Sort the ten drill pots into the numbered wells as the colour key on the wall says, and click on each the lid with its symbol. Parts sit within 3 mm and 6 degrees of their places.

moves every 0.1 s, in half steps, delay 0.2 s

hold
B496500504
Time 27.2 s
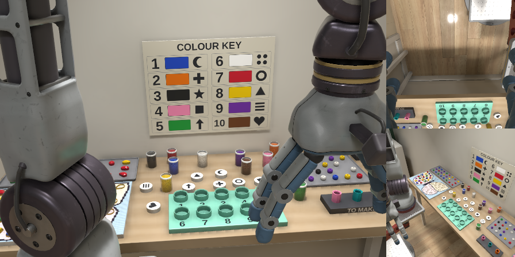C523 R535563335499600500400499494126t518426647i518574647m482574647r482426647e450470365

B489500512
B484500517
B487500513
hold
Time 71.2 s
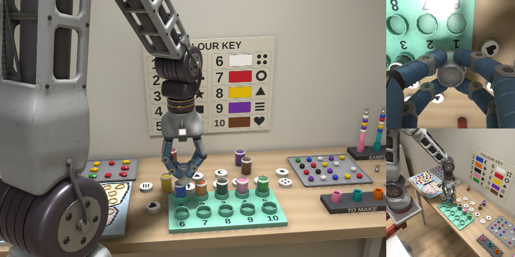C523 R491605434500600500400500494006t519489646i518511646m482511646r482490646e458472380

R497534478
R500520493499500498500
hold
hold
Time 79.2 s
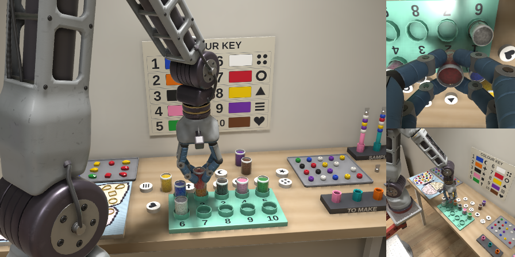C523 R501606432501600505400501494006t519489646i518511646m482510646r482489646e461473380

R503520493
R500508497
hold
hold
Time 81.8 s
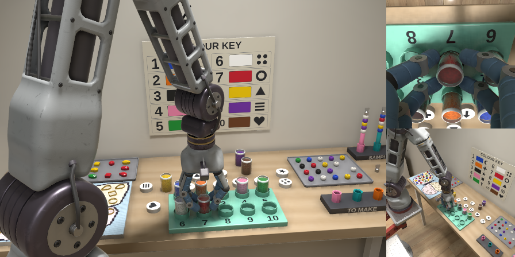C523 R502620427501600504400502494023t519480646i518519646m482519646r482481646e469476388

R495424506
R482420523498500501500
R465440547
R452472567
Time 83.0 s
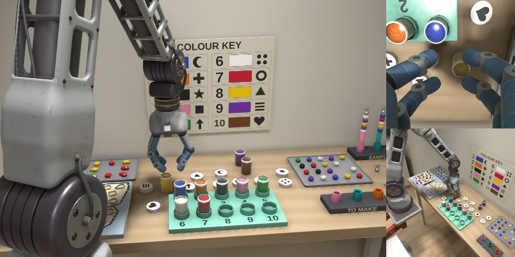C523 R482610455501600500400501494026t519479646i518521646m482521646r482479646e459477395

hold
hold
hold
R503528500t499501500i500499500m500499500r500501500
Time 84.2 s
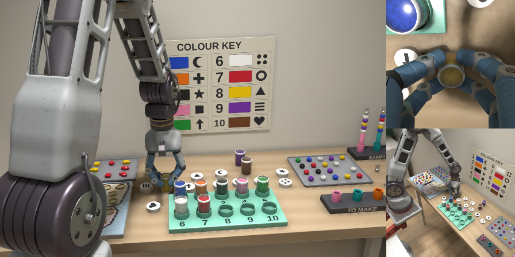C523 R478624460501600500400501494011t518487646i518514646m482514646r482486646e461483408

Rt500502499i500497499m500497499r500504499
R500496500
R503476498t500503498i500495498m500495498r500505498
R508452494t500502500m500496499r500504499
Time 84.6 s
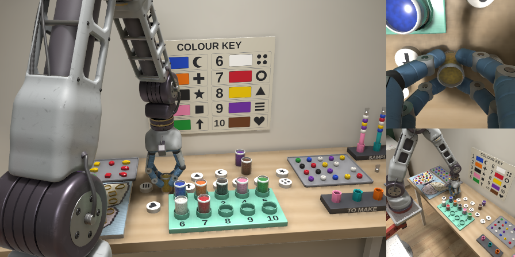C523 R479624460501600500400501494010t518487647i518514647m482513646r482488646e461483408

R520428483
R535418470
R554424452t500502499
R569444441497500500500
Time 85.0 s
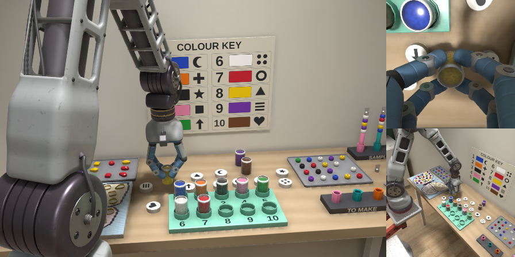C523 R480615458501600500400501494007t518489646i518511646m482511645r482490646e460479401

R578466434
R582484432
R583502431
R582518432499500498500
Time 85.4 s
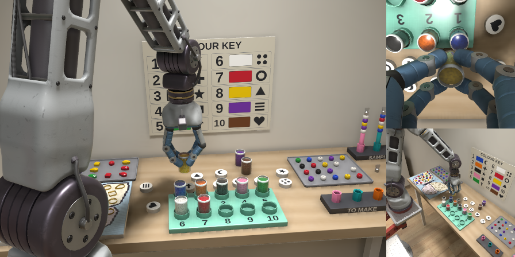C523 R493603447500600500400500494006t519489646i518511646m482511646r482490646e460474387

R572532439
R560540450
R540542469
R520538483
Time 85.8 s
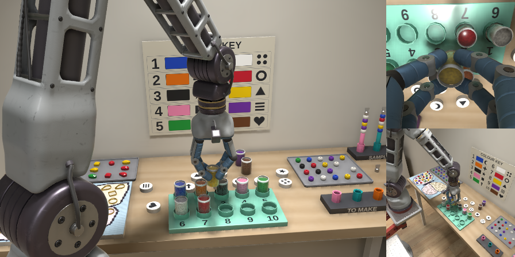C523 R510605433500600500400500494006t519489646i518511646m482511646r482490646e466474383

R507522493
R502508499499500498500
hold
hold
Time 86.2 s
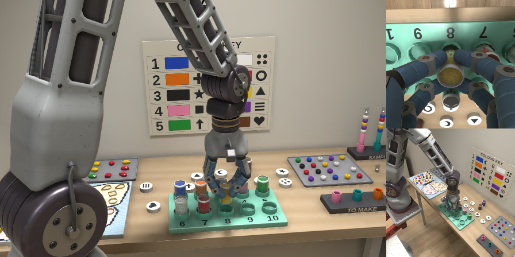C523 R515613428500600499400500494006t519489646i518511646m482511646r482490646e472476386

R500512500503500498500
R500524500506500498500
R499528498
R500526500
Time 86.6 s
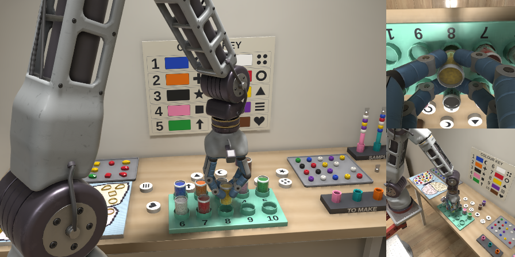C523 R515613428502600500400502494006t519489646i518511646m482511646r482490646e472477387

R500524500
R500522500
R500512500
hold
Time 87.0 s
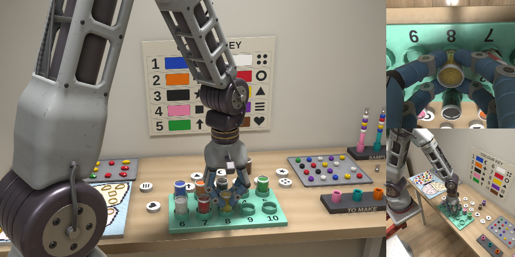C523 R515619428502600502400502494006t519489646i518511646m482511646r482490646e475478389

hold
R500500500t500501500i500499500m500499500r500502499
R500498500t500501500i500499500m500499500r500501500
Rt500499500i500501500m500501500r500499500
hold
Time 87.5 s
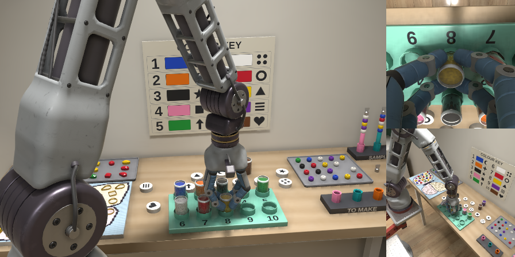C523 R515620428502600502400502494006t519489646i518511646m482511646r482490646e476479390

Rt500498500i500501500m500501500r500498500
Rt500498500i500502500m500502500r500498500
Rt500494500i500506500m500506500r500494500
Rt500492500i500510500m500510500r500490500
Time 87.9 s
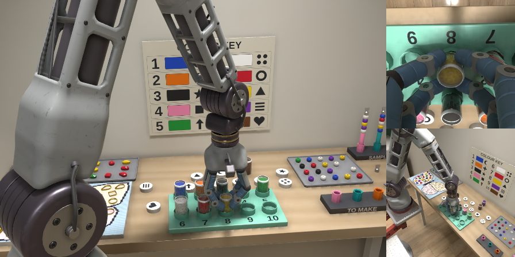C523 R515620428502600502400502494009t519488646i518512646m482512646r482488646e476479390

Ri500507500m500508500r500492500
R500488500t500496501i500504501m500505501
R500472500
R500442503
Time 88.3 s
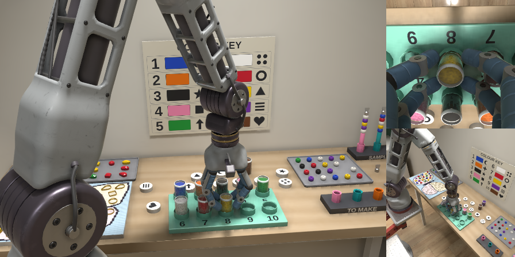C523 R515620428502600502400502494025t519480646i518521646m482520646r482480646e476479390

R501416509
R508408531
R515422558498500501500
R520452584
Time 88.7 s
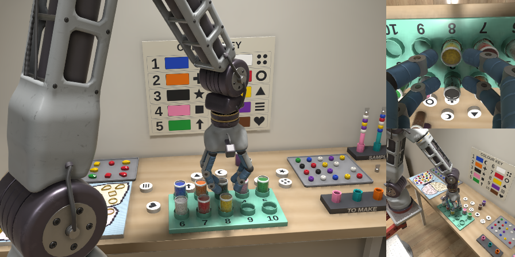C523 R516607430502600502400502494026t519479647i518521647m482521647r482479646e469475384

R525484597
R526508605
R526520605
R526526605
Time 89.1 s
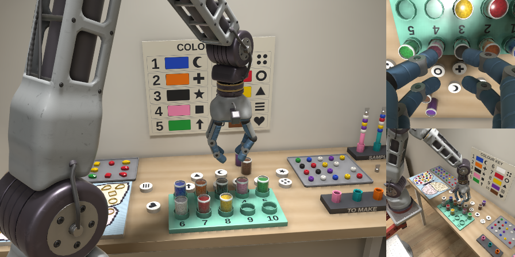C523 R519598444501600501400502494026t519479647i518521647m482521647r482479646e470476388

R527530603501500502500
R526532602
R526534602500500500500
R523534597
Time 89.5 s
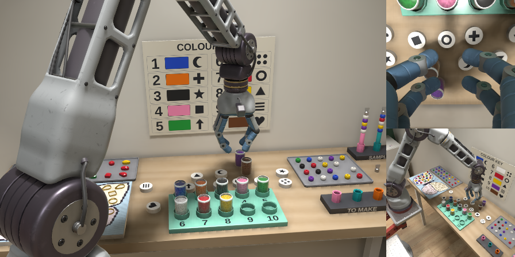C523 R526604469501600500400501494026t519479647i518521647m482521647r482479646e478485404

R523532587500500500500
R518528566
R510526545
R506516523
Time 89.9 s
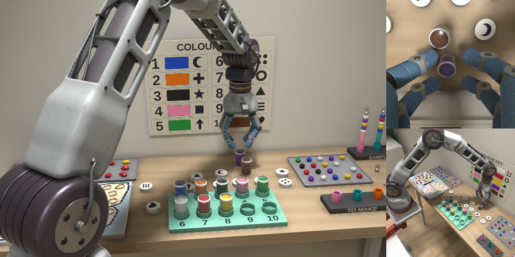C523 R530611488500600499400500494026t519479647i518521647m482521647r482479646e485497419

hold
R501500502
hold
Rt500501500i500499500m500499500
R499520498t500505500i500496500m500496500r500503501
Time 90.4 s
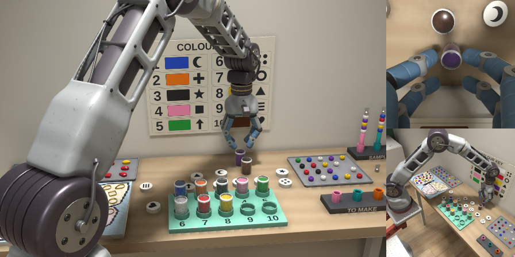C523 R532614492501600500400500494026t519479647i518521647m482521647r482479646e487502424

R499546498t500505500i500495500m500492500r500507501
R500556500t500505500i500495500m500495500r500510500
R500542500t500505500i500495500m500495500r500506500
R500524500t500505500i500495500m500495500r500505500
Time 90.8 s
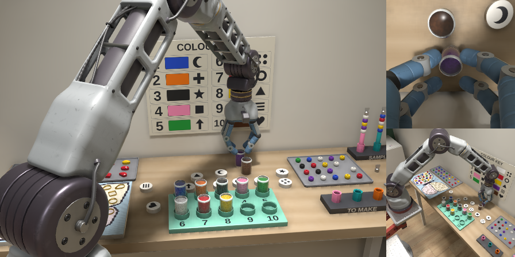C523 R531620492500600500400500494018t519483647i518518647m482517647r482483647e488503425

Rt500502499i500497499m500497499r500503499
Rt500504499i500494498m500494498r500507498
Rm500495498
Rr500506498
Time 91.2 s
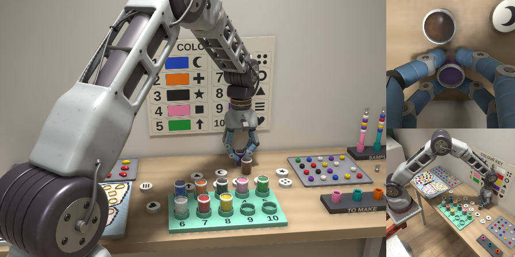C523 R531624492501600500400501494009t519488646i518513646m482512646r482489647e489506427

Rt500502499i500496499m500496499
hold
R499482498
R499456496
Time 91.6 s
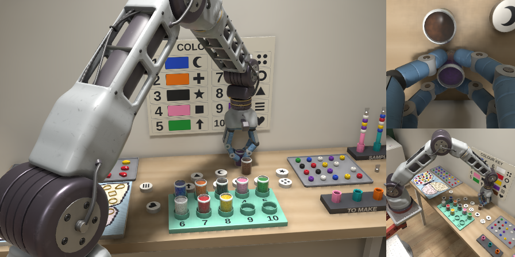C523 R531624492501600500400501494006t519489646i518512646m482511646r482491646e489506427

R498428480
R498414460
R497416434
R497434414
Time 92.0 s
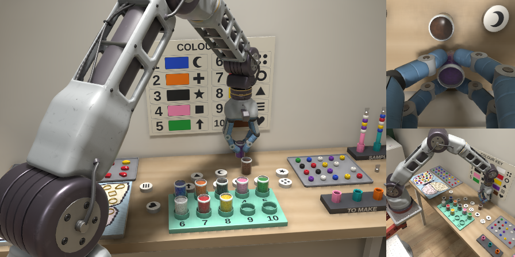C523 R531614489501600500400501494006t519489646i518511646m482511646r482491646e487502424

R496456397499500498500
R494476389
R495494386
R496506385497500500500
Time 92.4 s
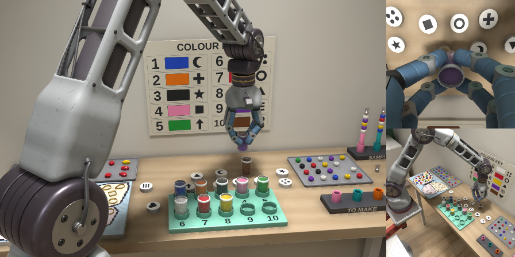C523 R531602474501600500400501494006t519489646i518511646m482511646r482491646e482489409

R496518387
R495526390
R496534397
R495538410499500498500
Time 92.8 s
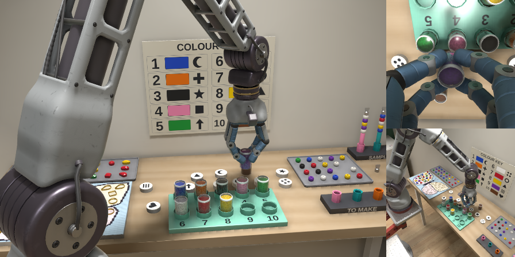C523 R529603447502600500400502494006t519489646i518511646m482511646r482491646e478481395

R497538434
R498534460
R499524481
hold
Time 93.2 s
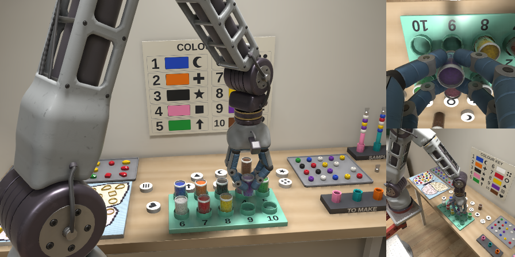C523 R528611431502600500400502494006t519489646i518511646m482511646r482491646e477479388

R502502499
hold
hold
R500508500
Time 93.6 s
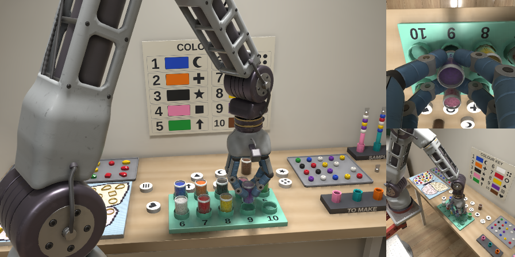C523 R528613429502600499400502494006t519489646i518511646m482511646r482491646e479479389

R500518500500500503500
R500526500
R501528502501500502500
R500526500
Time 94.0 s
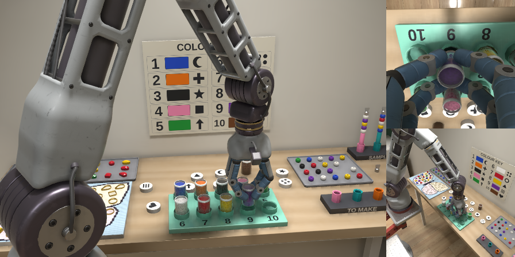C523 R528616429501600499400501494006t519489646i518511646m482511646r482491646e480480390

R500522500
R500514500
hold
hold
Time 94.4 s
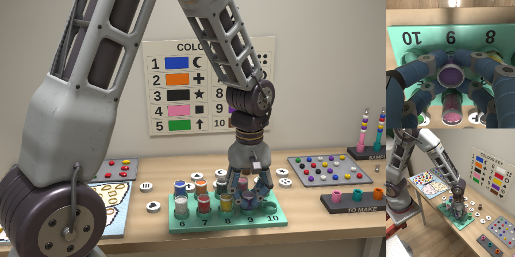C523 R528620429501600500400501494006t519489646i518511646m482511646r482491646e483482392

R500500500r500503499
R500498500t500501500i500499500m500499500r500501500
Rt500499500i500501500m500501500r500499500
hold
Rt500499500i500501500m500501500
Rt500499500i500501500m500501500r500499500
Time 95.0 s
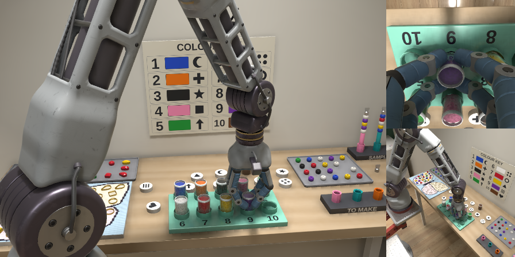C523 R528621429501600500400501494007t519489646i518512646m482511646r482490646e484482392

Rt500498500i500502500m500503500r500498500
Rt500493500i500506500m500507500r500492500
Rt500492500i500510500m500510500r500488500
Ri500508500m500507500r500491500
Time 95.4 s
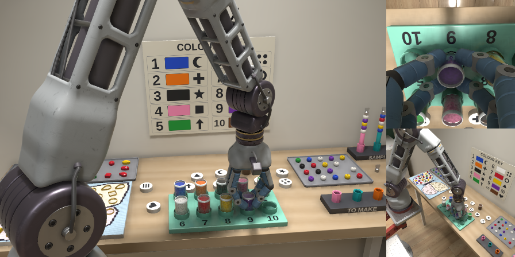C523 R528621429501600500400501494010t519488646i518513646m482512646r482489646e484482392

Ri500504500r500496500
hold
hold
hold
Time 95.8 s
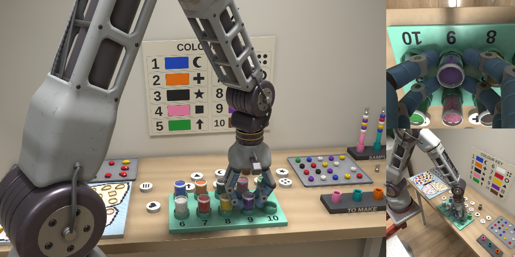C523 R528620429501600500400501494026t519480646i518522646m482521646r482479646e484482392

R500486500
R500468500
R501440504
R500420514
R505424541
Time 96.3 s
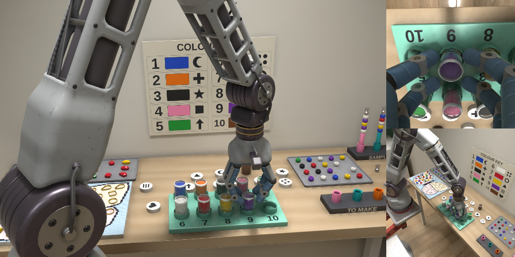C523 R528616429501600500400501494026t519480646i518522646m482521646r482479646e482481391

R507448569
R511478588
R511500595
R513516597501500502500
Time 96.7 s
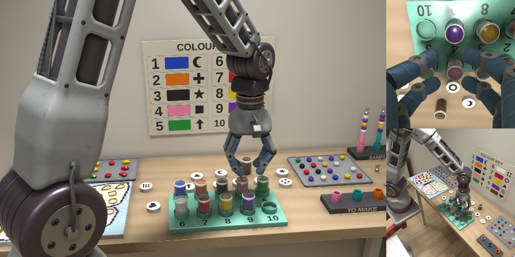C523 R529603439501600500400501494026t519480646i518522646m482521646r482479646e476478389

R510522596
R511526595
R510528593
R512528585
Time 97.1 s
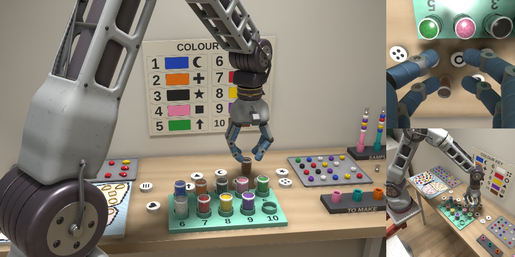C523 R532606459500600499400500494026t519480646i518522646m482521646r482479646e481485401

R509526575
R507524554
R504522537
R503512518
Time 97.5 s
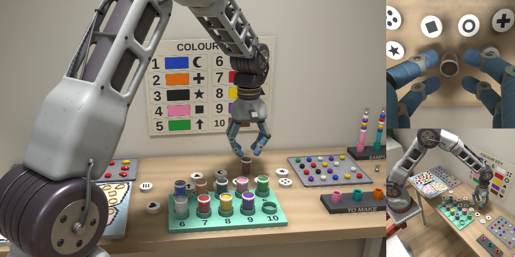C523 R534611475500600499400500494026t519480646i518522646m482521646r482479646e486493413

hold
hold
hold
R499528498t500501500i500499500m500499500r500501500
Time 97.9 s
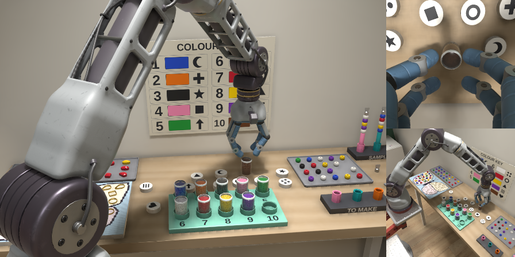C523 R534614480500600500400500494026t519480646i518522646m482521646r482479646e488497417

R500554500t500504500i500495500m500496500r500505500
R500556500t500507500i500492500m500492500r500508500
R500536500t500504500i500491500m500494500r500505500
R500518500t500504500i500495500r500505500
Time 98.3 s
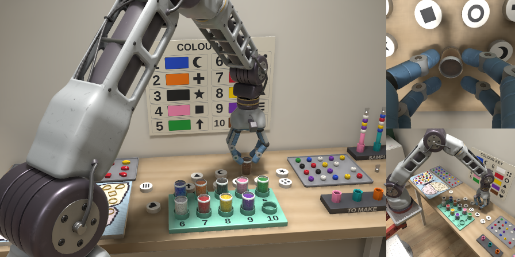C523 R534621479500600500400500494022t519482646i518519646m482519646r482481646e489499419

Ri500498500r500502500
Rt500503499i500496498m500496498r500505498
Rt499500500i500499500m500500501r500501500
Ri500501500
